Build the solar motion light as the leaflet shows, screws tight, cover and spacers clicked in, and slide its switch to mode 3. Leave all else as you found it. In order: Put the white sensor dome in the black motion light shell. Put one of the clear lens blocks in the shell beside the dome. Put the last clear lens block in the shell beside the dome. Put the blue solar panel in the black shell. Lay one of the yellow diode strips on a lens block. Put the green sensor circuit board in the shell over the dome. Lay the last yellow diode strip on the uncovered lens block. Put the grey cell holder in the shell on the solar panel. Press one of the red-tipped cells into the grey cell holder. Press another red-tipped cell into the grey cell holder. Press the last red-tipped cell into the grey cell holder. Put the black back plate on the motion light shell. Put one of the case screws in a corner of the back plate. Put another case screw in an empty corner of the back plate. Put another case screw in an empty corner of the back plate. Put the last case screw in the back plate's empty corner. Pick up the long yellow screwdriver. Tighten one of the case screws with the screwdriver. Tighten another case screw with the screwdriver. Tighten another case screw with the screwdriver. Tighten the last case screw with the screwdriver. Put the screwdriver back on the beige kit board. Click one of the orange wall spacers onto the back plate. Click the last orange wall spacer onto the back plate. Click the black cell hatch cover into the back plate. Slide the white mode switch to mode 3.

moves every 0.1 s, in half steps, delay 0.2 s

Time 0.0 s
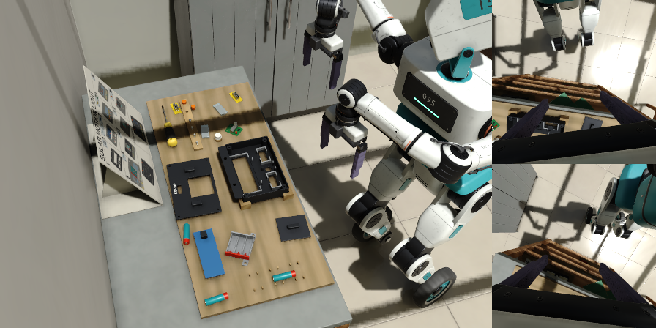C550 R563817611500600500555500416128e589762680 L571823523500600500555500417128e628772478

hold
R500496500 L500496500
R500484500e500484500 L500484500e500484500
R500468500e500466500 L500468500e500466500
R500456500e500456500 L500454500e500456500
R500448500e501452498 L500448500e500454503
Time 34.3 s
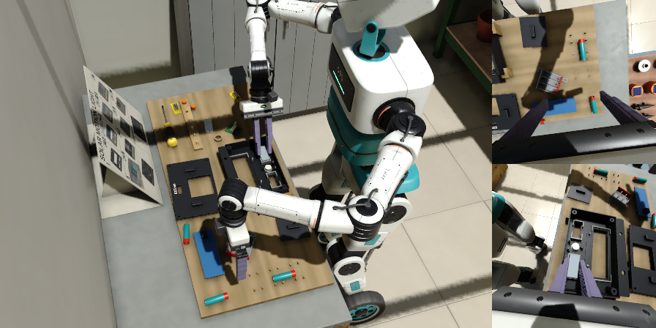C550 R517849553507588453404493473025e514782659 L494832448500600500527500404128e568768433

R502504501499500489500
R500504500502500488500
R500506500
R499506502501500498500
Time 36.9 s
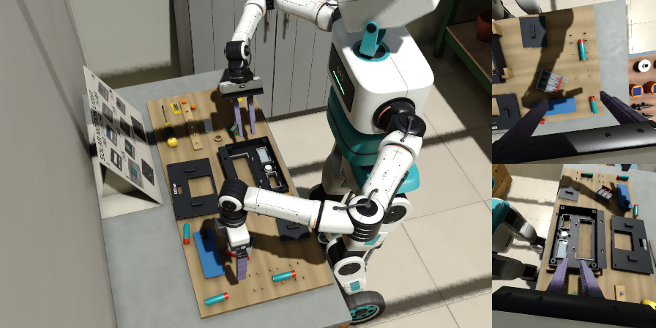C550 R501838566512586451403500477030e519778668 L494832448500600500527500404128e568768433

R418506565502506501500
R419520563502508501500
R426538561500508500500
R442550548
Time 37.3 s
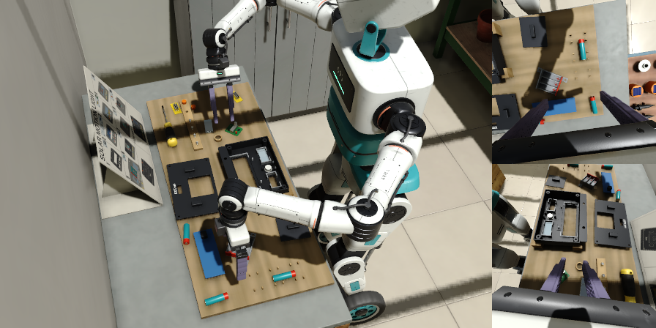C550 R482838580509586451402500482042e523777672 L494832447500600500527500404128e568768433

R462552531502504501500
R480538515
R493520505
R500510500
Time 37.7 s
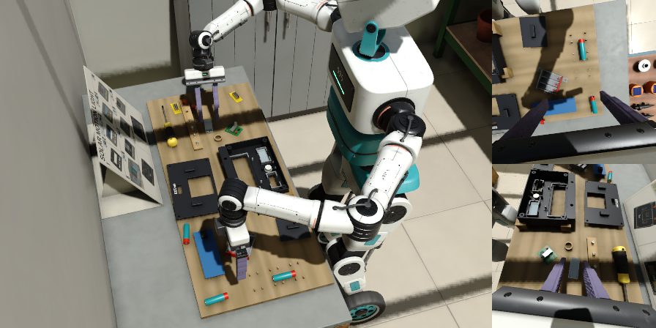C550 R471849589508586450401501485042e523780671 L494832448500600500527500404128e568768433

hold
hold
hold
hold
hold
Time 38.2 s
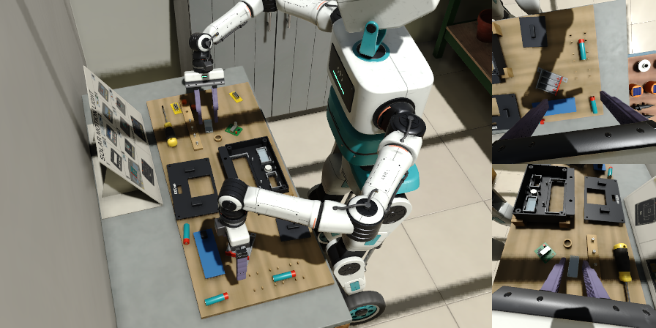C550 R471851589507587451401500485042e522781671 L494832448500600500527500404128e568768433

R498502499
R498508499
R500512500
R500516500
R500516500
R500512500
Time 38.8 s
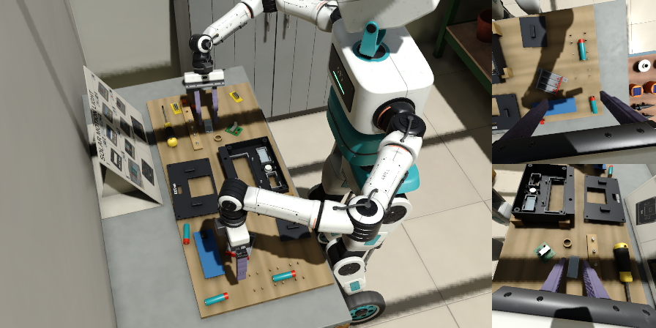C550 R471852589507587451401500485042e522782670 L494832448500600500527500404128e568768433

R500506500
hold
hold
R500500500500500500460
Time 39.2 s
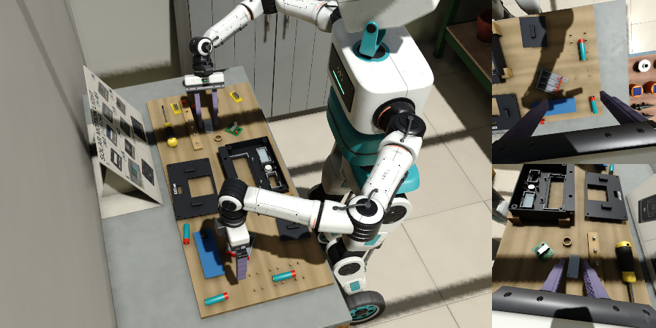C550 R471855589507587451401500486042e522783670 L494832448500600500527500404128e568768433

hold
hold
hold
hold
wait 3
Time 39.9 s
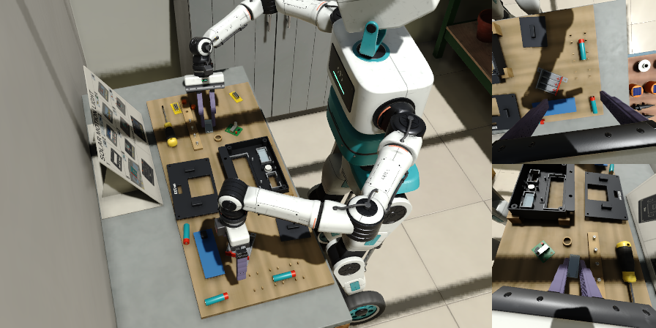C550 R471855589507587451401500486025e522783670 L494832448500600500527500404128e568768433

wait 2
R501490498
R504474495
R514448483
R528428466500498500500
R544434446500496500500e494472498
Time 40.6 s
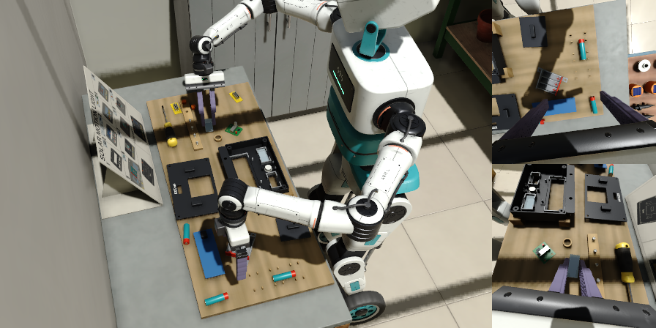C550 R471852589507587451401500486025e522782671 L494832448500600500527500404128e568768433

R560452430498494499500e489476491
R568476421498494499500
R569494417498494499500
R569500417498494499500
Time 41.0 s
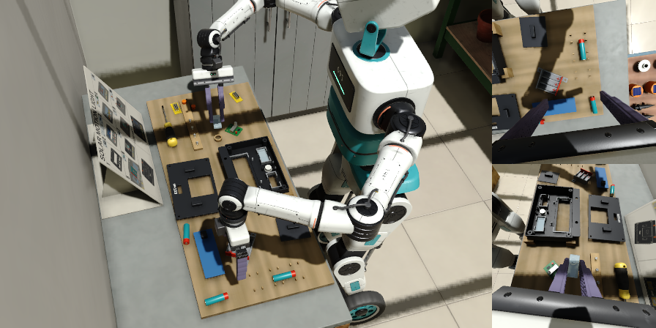C550 R478840580508587451401500484025e521777670 L494832448500600500527500404128e568768433

R570500418500494500500
R569500419500496500500
R569500419500496500500
R569500417498494499500
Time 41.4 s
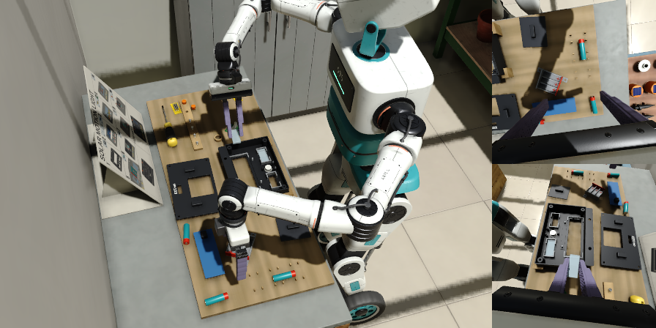C550 R496838559511587451402500479025e516777662 L494832448500600500527500404128e568768433

R569502419498494499500e468494432
R568510421500496500500e470498429
R564520426500496500500e476512426
R552532439498496499500e484518438
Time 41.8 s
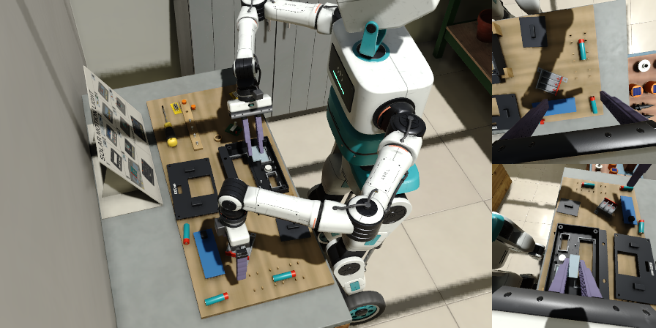C550 R512838541513587452403500475025e508776649 L494832448500600500527500404128e568768433

R536538457e492522457
R519528477
R506516492
R500508500500498500500
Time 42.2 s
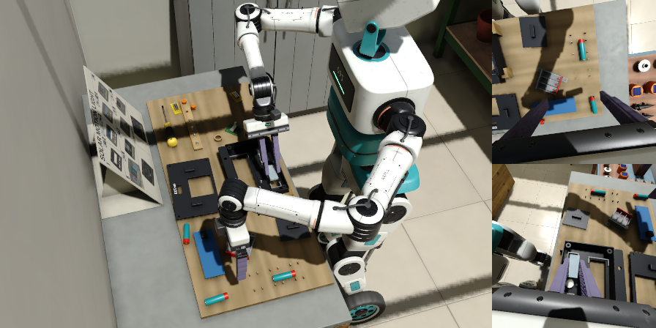C550 R523845528514587452404501473025e504780634 L494832447500600500527500404128e568768433

hold
hold
hold
hold
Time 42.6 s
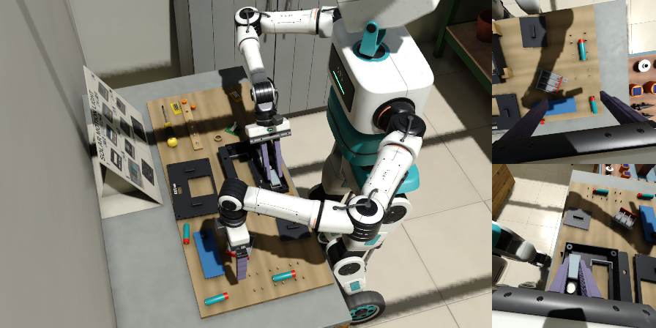C550 R524847527515587452404501472025e504781633 L494832448500600500527500404128e568768433

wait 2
R500500500501500506500
R498502499500502516500
R500504500502502517500
R500508500
hold
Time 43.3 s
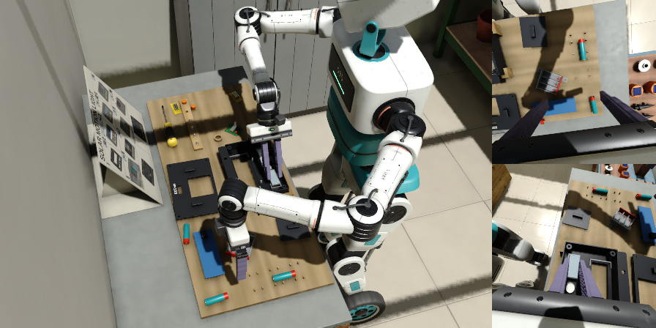C550 R524847527509587452404495472025e504780633 L494832448500600500527500404128e568768433

R501504498
R503502497498500499500
R503502500494498498500
R502502501494498495500
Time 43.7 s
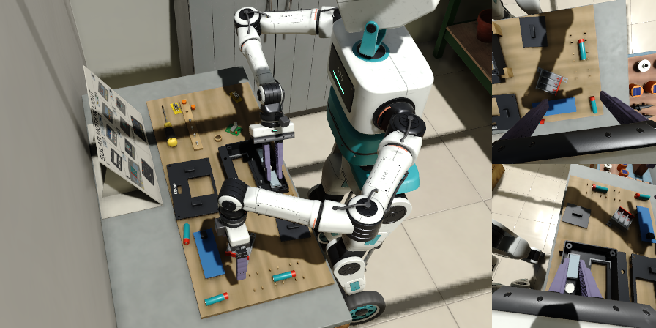C550 R524848527506588453404492473025e504780631 L494832448500600500527500404128e568768433

R502504501499500492500
R500504500503500490500
R500506500
R500506500500500497500
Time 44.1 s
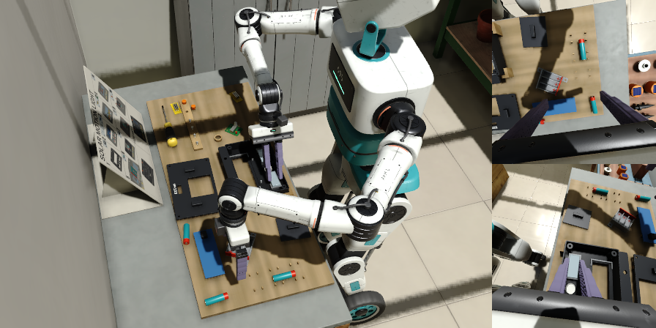C550 R524849527509586450404494472025e505782633 L494832448500600500527500404128e568768433

R499506502
R497508500
R498508499501500498500
R500506500
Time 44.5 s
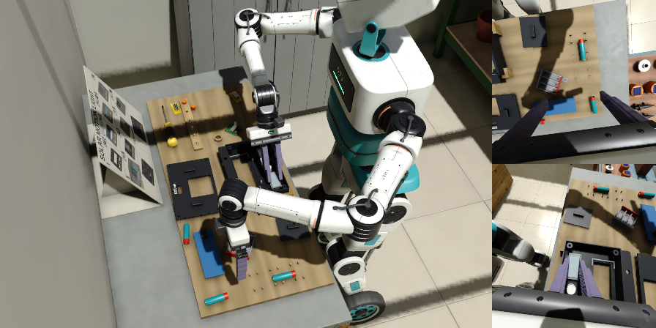C550 R524850527513586451404499472025e505783633 L494832448500600500527500404128e568768433

hold
hold
hold
R498500499500500500510
